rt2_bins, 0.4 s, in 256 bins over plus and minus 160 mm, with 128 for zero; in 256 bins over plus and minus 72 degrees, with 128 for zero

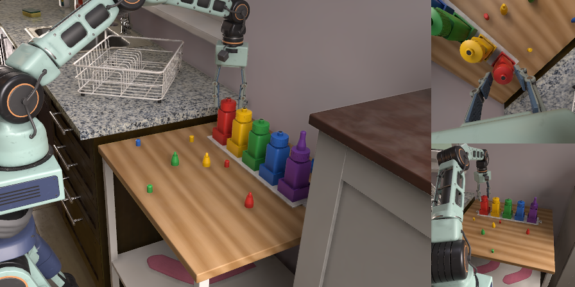R 674 137 143, 0 0 -100, -81 58 0, 60. Base. Camera -85 -1015 700, 47 75 -46, 86 -51 5

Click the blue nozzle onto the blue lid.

0 132 121 162 125 127 138 151 128 128 128
